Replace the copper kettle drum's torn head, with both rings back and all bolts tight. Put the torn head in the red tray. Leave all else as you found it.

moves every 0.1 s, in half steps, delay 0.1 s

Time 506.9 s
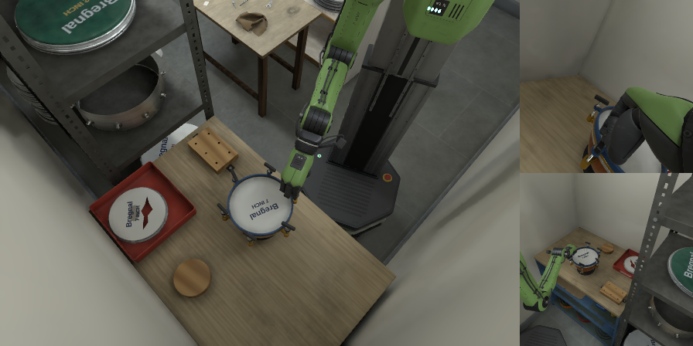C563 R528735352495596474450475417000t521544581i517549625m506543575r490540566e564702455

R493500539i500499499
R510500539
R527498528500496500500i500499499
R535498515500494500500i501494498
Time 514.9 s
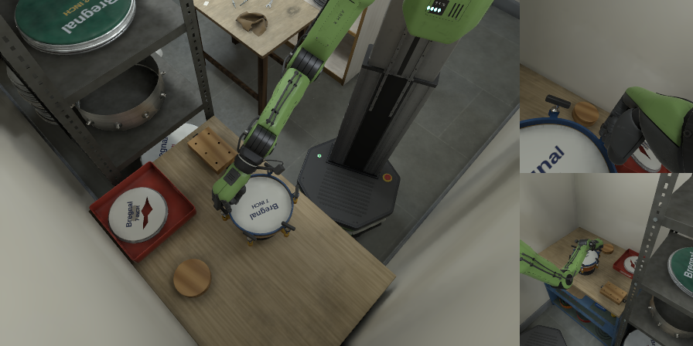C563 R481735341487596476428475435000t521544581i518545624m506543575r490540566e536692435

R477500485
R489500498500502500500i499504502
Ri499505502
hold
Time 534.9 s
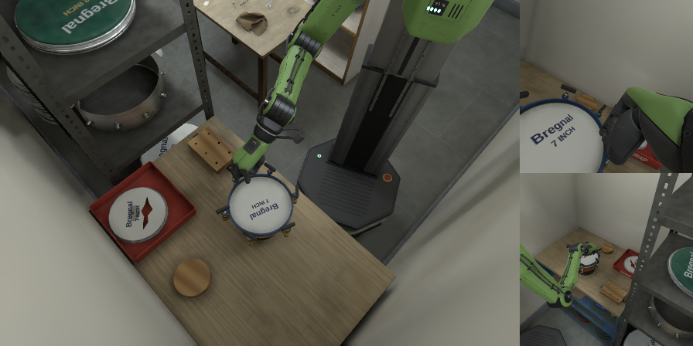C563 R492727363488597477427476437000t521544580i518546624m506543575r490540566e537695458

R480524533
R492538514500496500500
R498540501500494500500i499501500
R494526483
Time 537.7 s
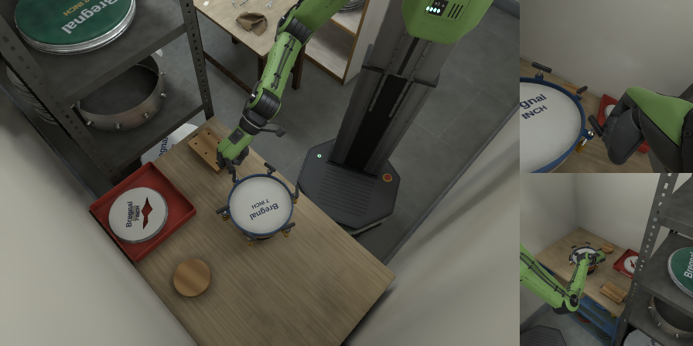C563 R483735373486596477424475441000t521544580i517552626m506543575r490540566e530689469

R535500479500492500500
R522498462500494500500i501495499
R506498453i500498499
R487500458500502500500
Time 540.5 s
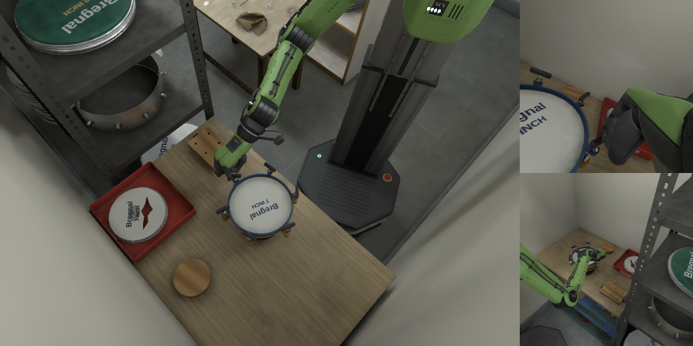C563 R480735367486596477423475442000t521544580i517547624m506543575r490540566e531691462

R520500537500498500500i499505501
R532500524500494500500i499501500
R537500503500492500500
R538500486500492500500
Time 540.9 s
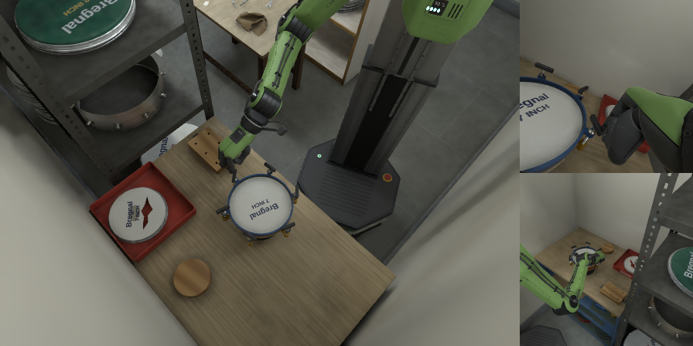C563 R484735373486596477424475440000t521544580i516553626m506543575r490540566e531689470

R527500469500494500500i500498499
R512498457500496500500i500498500
R494498460500500500500
R480500469500502500500
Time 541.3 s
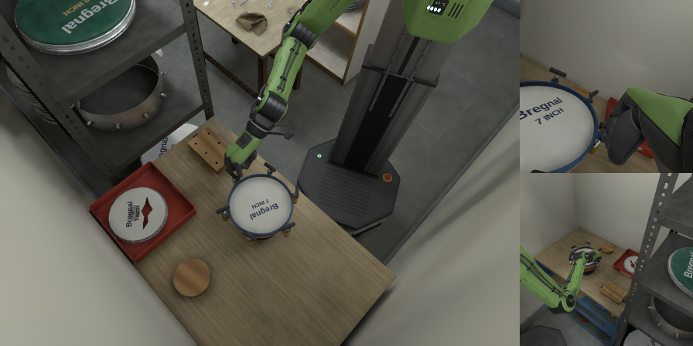C563 R488735368487596477426475437000t521544580i518545624m506543575r490540566e534692466

R483500483500502500500
Ri498507503
R494500500i498507503
R496500501
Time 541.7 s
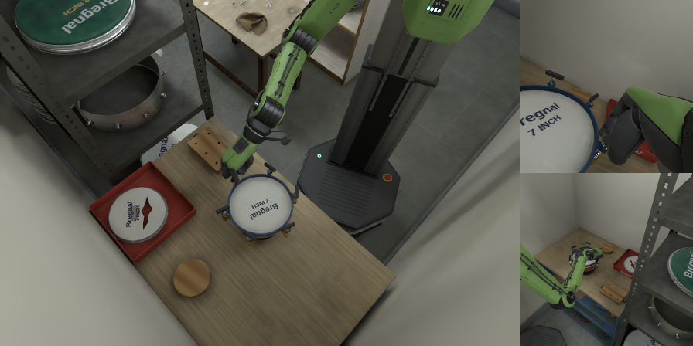C563 R485735365487596477425475438000t521544580i517546624m506543575r490540566e534693461

hold
R496500499500502500500i499505502
R485500499500504500500
R477500500500506500500
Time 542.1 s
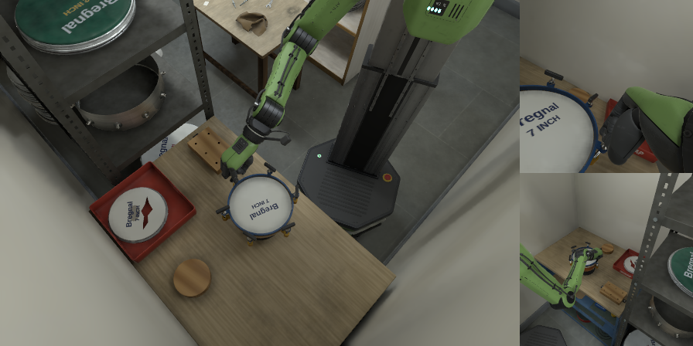C563 R485735365487596477425475439000t521544580i517547624m506543575r490540566e534693461

R481500501
hold
hold
Ri499506502
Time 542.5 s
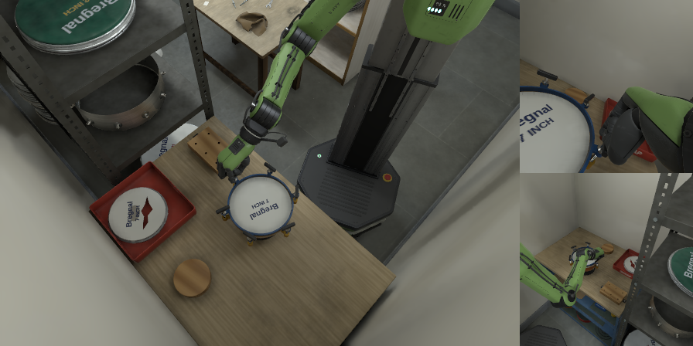C563 R482735364486596477424475440000t521544580i517547624m506543575r490540566e533692460

hold
R493502505
R493502515i498506502
R490502525500502500500
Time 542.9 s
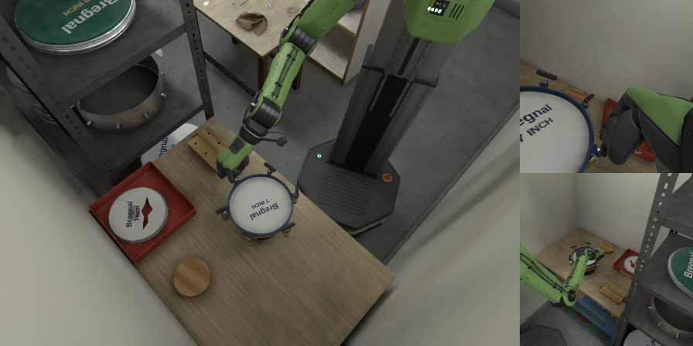C563 R482735365486596477424475440000t521544580i517547624m506543575r490540566e533692460

R491502522
hold
R494502513
Ri499501500
R492502514i499500500
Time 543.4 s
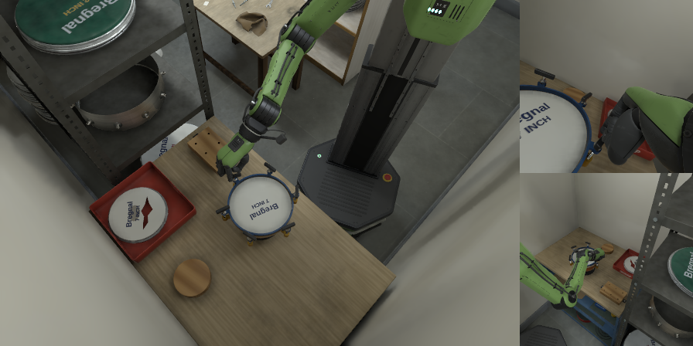C563 R482735366486596476423474441000t521544580i517551626m506543575r490540566e532691463

R492502520502502499500i500499500
R493502528
Ri500498499
R493502522i499498499
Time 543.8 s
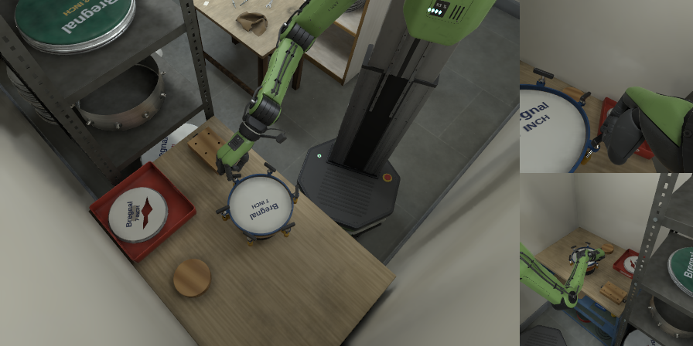C563 R482735367486596476423474441000t521544580i517553626m506543575r490540566e531691464

hold
Ri499495499
Ri500494498
R493504515i500492498
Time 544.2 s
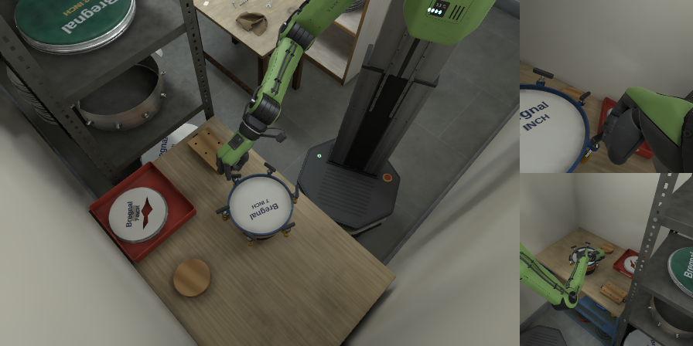C563 R482735368486596476423474441000t521544580i516555627m506543575r490540566e531691465

R491500499
R489494483i501492498
R491472482502504499500i501493498
R499454481500506500500i501493498
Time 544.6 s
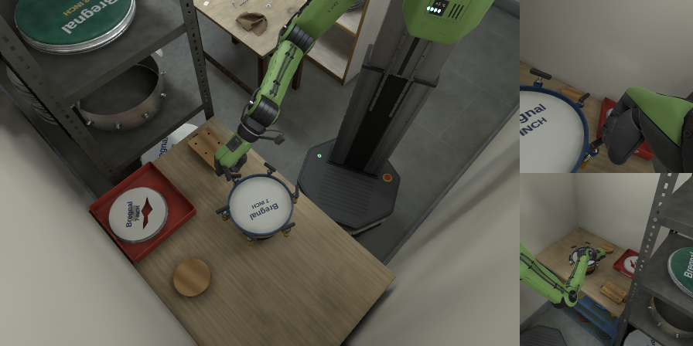C563 R480734366486596477422475442000t521544580i517548625m506543575r490540566e532691462

R511460460500500500500i500499500
R523480436502492499500i500502501
R534496417502486499500
R538502412502484499500
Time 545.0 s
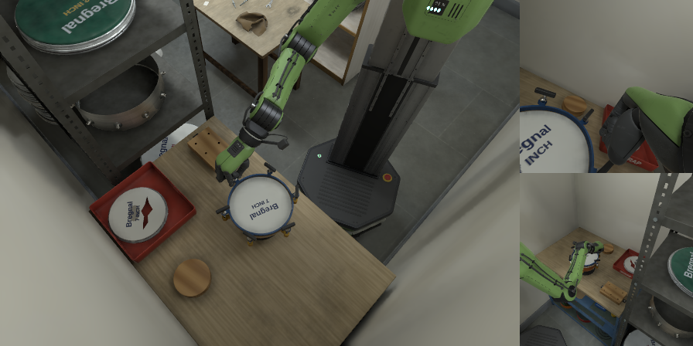C563 R483727356486597478424475440000t521544580i518547624m506543575r490540566e533692453

R542502412500482500500
R545496413498482501500
R548492416498482501500
R548492421498482501500
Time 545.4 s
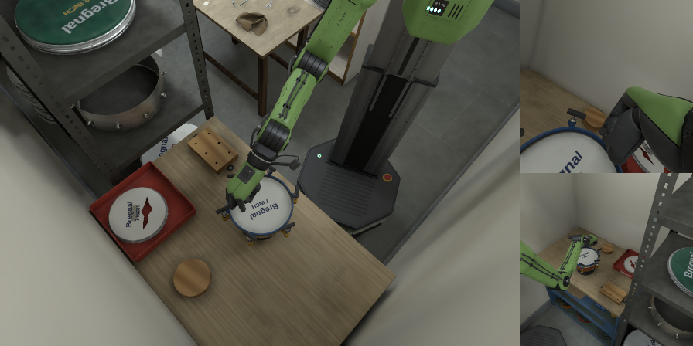C563 R492727337490597476432476431000t521544580i518547624m506543575r490540566e540694436

R534510443498486501500
R521528469498492501500
R509540490500496500500
R503540497500496500500
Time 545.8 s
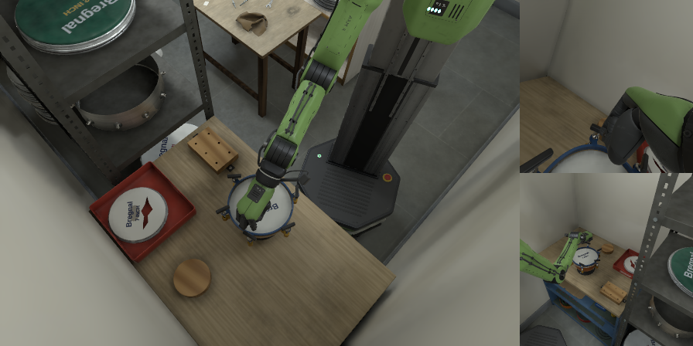C563 R498729326491596475439475425000t521544580i518547624m506543575r490540566e545694425

R507526485500496500500
R511510471500496500500
R501502463
R485498465i499502501
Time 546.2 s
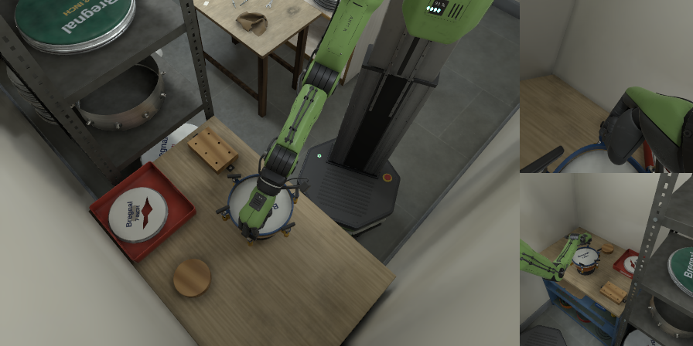C563 R500735322493597475441475423000t521544580i518545624m506543575r490540566e546693422

R470498475500504500500
R461500491498506501500i499505502
R462502512500508500500
R470500528500508500500i499504501
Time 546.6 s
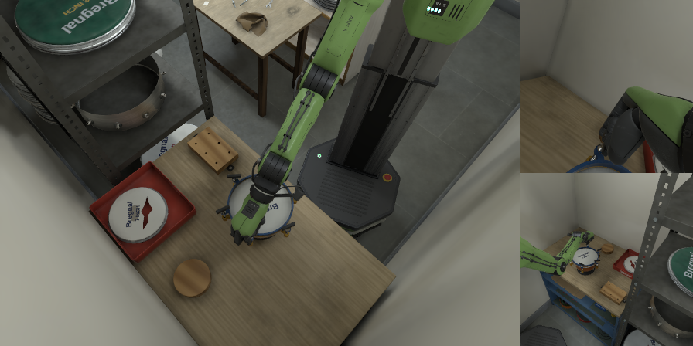C563 R494735318492596475439475425000t521544580i517547624m506543575r490540566e543689416

R487500539i499503501
R505500543
R523500534i500497499
R535500519500496500500i501496499
